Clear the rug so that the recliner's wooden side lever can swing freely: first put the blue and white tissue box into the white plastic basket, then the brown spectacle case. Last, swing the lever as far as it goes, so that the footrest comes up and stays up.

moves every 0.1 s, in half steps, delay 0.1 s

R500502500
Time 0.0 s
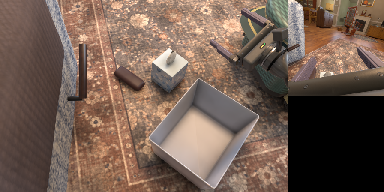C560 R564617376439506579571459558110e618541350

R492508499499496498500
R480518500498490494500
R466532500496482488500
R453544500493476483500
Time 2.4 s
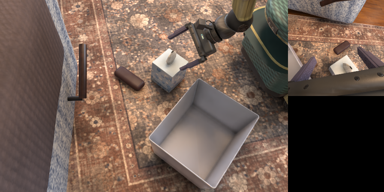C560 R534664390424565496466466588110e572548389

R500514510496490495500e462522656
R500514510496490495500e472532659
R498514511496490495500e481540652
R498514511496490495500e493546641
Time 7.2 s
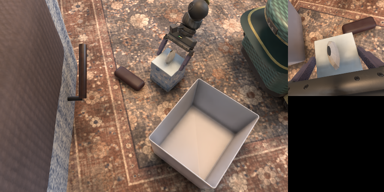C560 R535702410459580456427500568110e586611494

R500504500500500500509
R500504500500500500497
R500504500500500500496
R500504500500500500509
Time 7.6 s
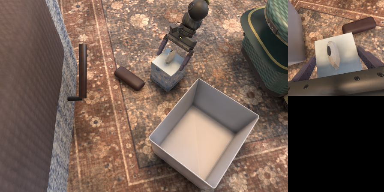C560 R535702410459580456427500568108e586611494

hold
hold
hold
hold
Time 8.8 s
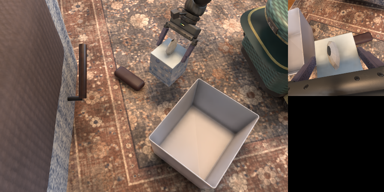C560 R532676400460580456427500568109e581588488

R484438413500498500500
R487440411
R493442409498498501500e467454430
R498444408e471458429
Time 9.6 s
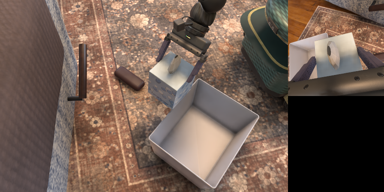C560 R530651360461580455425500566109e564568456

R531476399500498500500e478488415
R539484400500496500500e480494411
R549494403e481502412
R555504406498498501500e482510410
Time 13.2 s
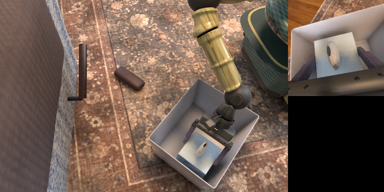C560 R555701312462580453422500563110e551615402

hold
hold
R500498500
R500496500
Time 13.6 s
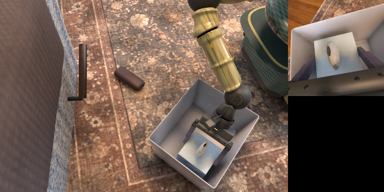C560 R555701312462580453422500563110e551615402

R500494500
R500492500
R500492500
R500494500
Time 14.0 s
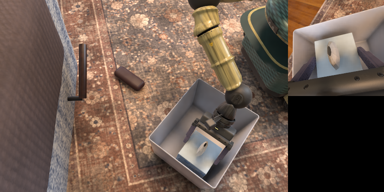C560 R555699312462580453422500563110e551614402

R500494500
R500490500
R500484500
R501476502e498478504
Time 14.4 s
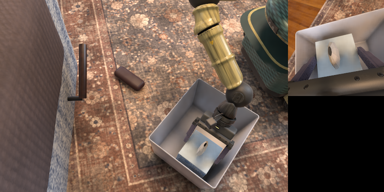C560 R555697312462580453422500563110e551612402

R506452508e495456514
R512428516
R523418528e497428527
R527428535e499438530
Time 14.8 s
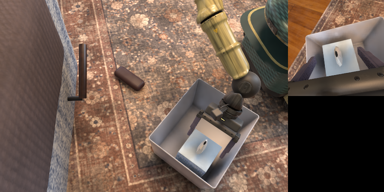C560 R557684315462580453422500563110e550603404

R519460523
R506490508
R501502502
hold
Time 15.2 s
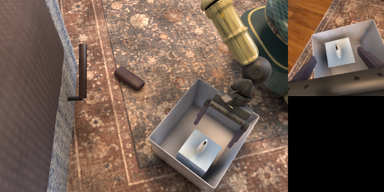C560 R560676319462580453422500563110e550595408

R498502501
R489500513502508499500
R475498528502516499500
R463496544500524500500e497494537
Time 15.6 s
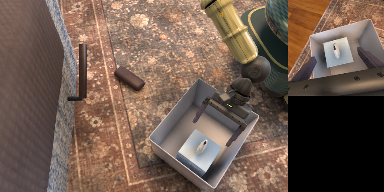C560 R559676321461580455425500566110e550595409

R451496558500532500497e497494547
R445496564500536500500e500496544
R444500565500536500500
R445504567500536500500
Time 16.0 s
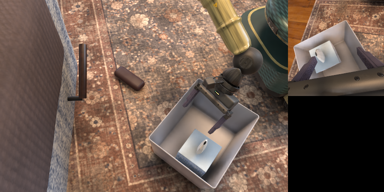C560 R548675334451580465442500582107e550594417

R445506567500536500497e502498540
R445510567502536499500e502504540
R448514567502536499500e503506538
R448518567500536500500e503506535
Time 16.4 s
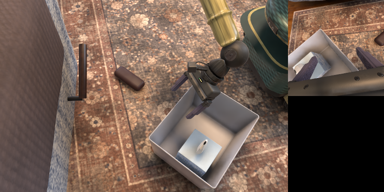C560 R536676348444580480467500594104e550595427

R446522569500538500500e503510532
R448526567500538500500e503514532
R448528567502536499496e504516529
R448532567502536499500e503518525
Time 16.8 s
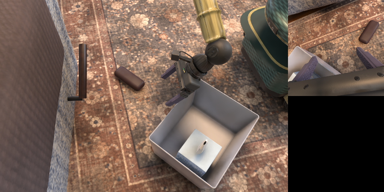C560 R525681364441581496494501600104e551598434

R448536567500536500500e504522522
R449540566500536500500e504526522
R450542568500536500500
R449544566500536500500e505534516
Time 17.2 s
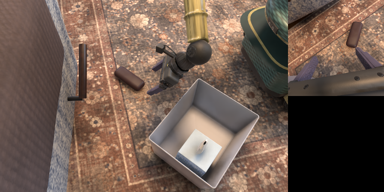C560 R514688379443581512521500598100e552604439

R449550566502536499496e505540514
R450554568502536499500
R451558565500534500500
R454568556500528500500e504546495
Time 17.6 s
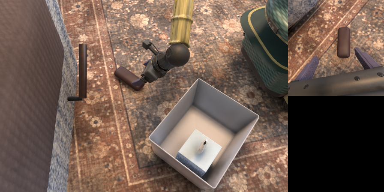C560 R502699393448581528547500588096e553612442

R460572544500518500500e505552494
R469562529e505542494
R478544518501502502500e505524496
R490524507e502512496
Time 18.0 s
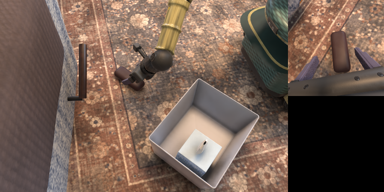C560 R495713402452581533557500582096e554623440

hold
R499500498
hold
R498504501
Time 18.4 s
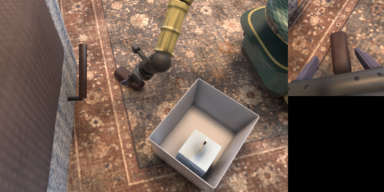C560 R494714403452581534557500582096e554625440

R495516511500506500500
R494530522500512500494
R492538523500512500500
R488540521500508500494e506528495
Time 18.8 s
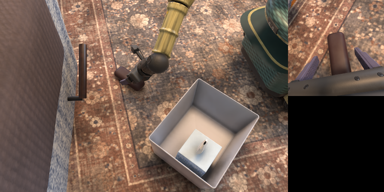C560 R493718406454581536561500579090e554627439

R486538515500504500494
R488536511
R489532508500500500494
R490530510
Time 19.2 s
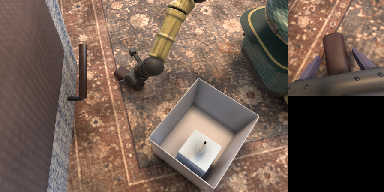C560 R490726409455581538563500577078e556633437

R494518505498500501494
hold
R500502500500500500500
R500502500500500500494
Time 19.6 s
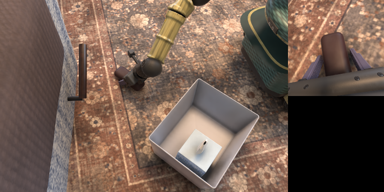C560 R489729410455581537563500577072e556635435

hold
R500502500500500500494
hold
R500502500500500500494
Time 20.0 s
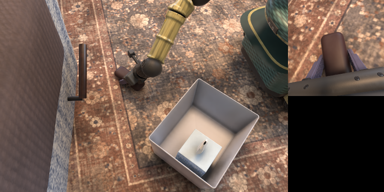C560 R489729410455581537564500577060e556635435

hold
hold
hold
R504478495500500500494e498484514
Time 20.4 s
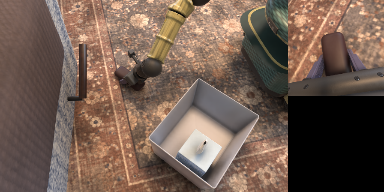C560 R489729410455581537564500577058e556635435

R510452490e494464522
R517424483500496500500e489442530
R527410476499492498500e488428531
R541410461500484497500e492426530
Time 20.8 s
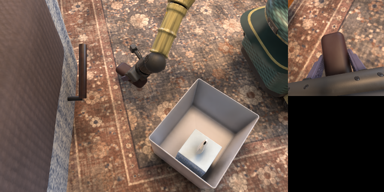C560 R492717407454581536562500579058e555629439

R554420449499474496500
R563428440499470496500
R564432439501468494500e496438508
R566436435500466493500e497442502
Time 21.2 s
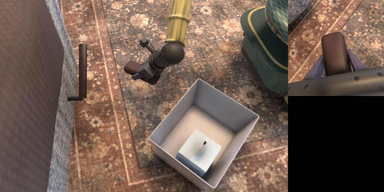C560 R502701397450582528549499587058e553614444

R570438432500466493500e495444496
R573444430498464494500
R573448427498464494500e497454485
R577456425500462493500e495460476
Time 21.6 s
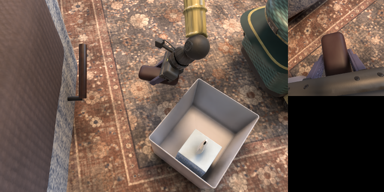C560 R519686381449585513521498598058e553603443

R579462425500462493500e495466469
R578468427498462494500e495468466
R579476425498462494500e495478462
R579484425500462493500e494484455
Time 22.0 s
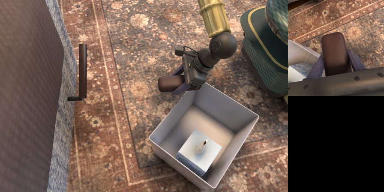C560 R536678364451587498493498600058e551596436

R578492427500462493500e493492453
R574506432498464494500e493502453
R565520440498470494500e495514452
R540536464499482496500e497524465
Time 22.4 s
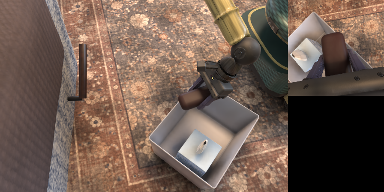C560 R553677349458589485466499594058e550595426

R515542487e498530484
R502530499
hold
hold
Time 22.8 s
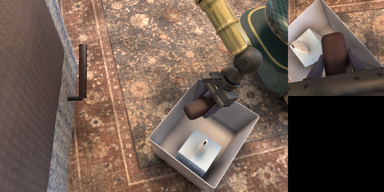C560 R556684346460590483461500592058e549601421

hold
R501524502
R503550500
R504576499e501560494
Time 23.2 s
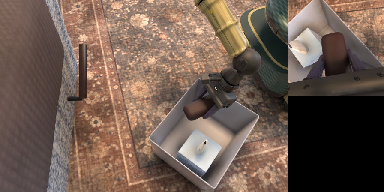C560 R556687346460590483461500592058e549602421

R506592501e504574495
R505604504e508580494
R507606503e510574493
R507600503e513568493
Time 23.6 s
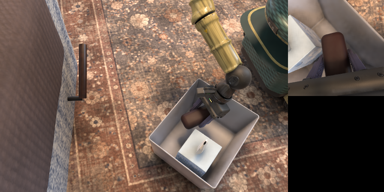C560 R557707346460590483461500592058e550618419

R506588501e514562495
R504566502
R501548502
R500536500
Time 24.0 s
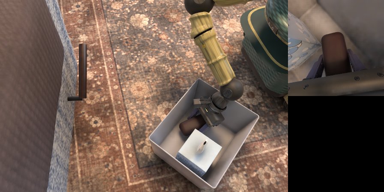C560 R558724347460590483461500592058e553632418

R502530499
R500516500
hold
hold
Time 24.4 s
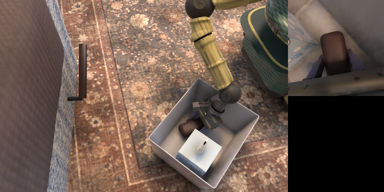C560 R558729347459590483461500592058e554635416

R501506502500500500520
hold
hold
hold
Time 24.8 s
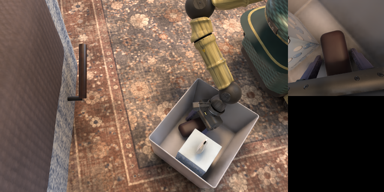C560 R558729347459590483461500592078e554635416

R501490502e497492507
R502468503e494480509
R508438504e487456512
R512412506e483436510
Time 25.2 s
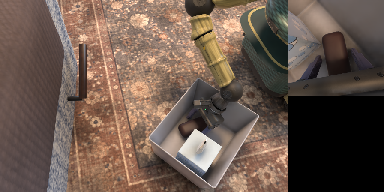C560 R559724347459590483461500592078e554634417

R519398509e483426510
R524394510e484420509
R527394513e489422508
R528396515e492420506
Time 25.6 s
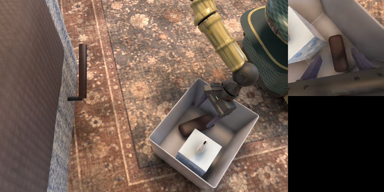C560 R563701349459590482461500592078e551619420

R525412511e496430501
R517436507e497446502
R511464505e498468504
R504486502
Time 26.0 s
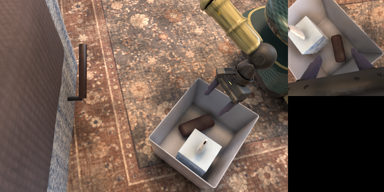C560 R568684351459590483461500592078e549605421

hold
hold
hold
R481498508493502500500
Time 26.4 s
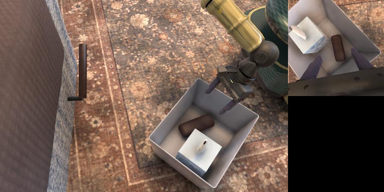C560 R568683351460590483461500592078e549604421

R460492519486506501497
R437488533477510502500e512496609
R420486540470514502500e524506633
R412484546465516503500e536508642
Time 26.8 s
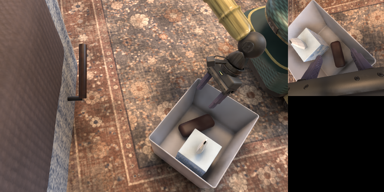C560 R558681356458587474466512593075e551604434

R409482548466516505500
R409480548466514505500e553516622
R409480548465514503497e559524613
R407482550465516503500e559530595
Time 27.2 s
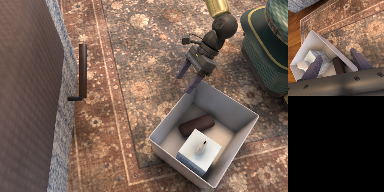C560 R539677367452577458476535591074e560607462

R407482550465516503500
R410482550465516503500
R409478551466516505500
R409480551466516505500
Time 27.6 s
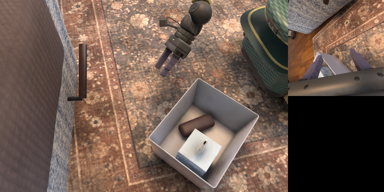C560 R519672378445563445486557581072e572613480

R410480550465514503497
R409480551465514503500
R410480553467516502500e527550513
R410480553467516502500e518546504
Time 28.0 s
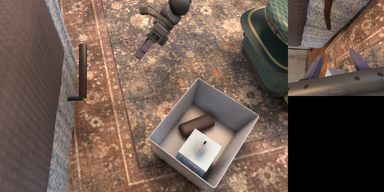C560 R499668389437547438492576565069e579620487

R410482553465516503500e505528496
R410480553466516505500
R409482548468516503497
R404490527472514503500
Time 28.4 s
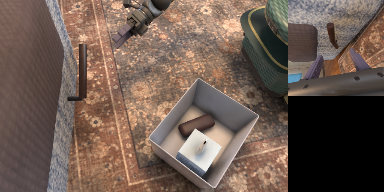C560 R479663401429529436497590544069e581628486

R405500505478510501500
R427506484488506501500
R454508477496504501500
R478508484
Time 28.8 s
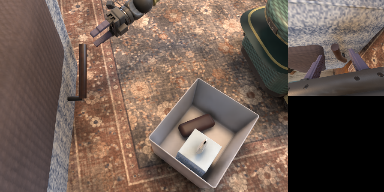C560 R462662401425520437498595532066e572628476

R493504493
R500502497500500500500
hold
R498504497500500500493
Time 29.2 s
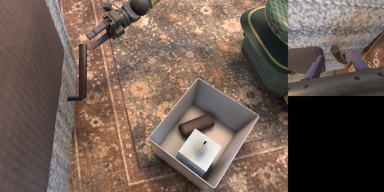C560 R460663400425520437498595532066e570629472

R488506484
R477508468500500500484
R469510463
R464510464500500500494
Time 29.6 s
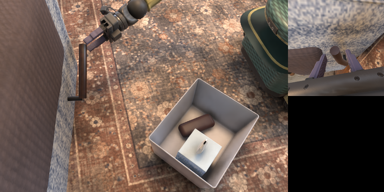C560 R456664395425519437498595531050e567629468

R466510470
R474508477
R485506489
R495502496
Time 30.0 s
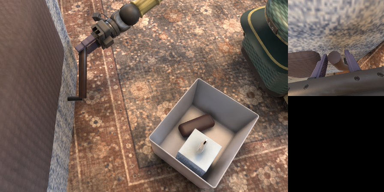C560 R450665389425519437498595531044e561628458

hold
R500502500500500500460
R500502500500500500460
R500502500500500500461
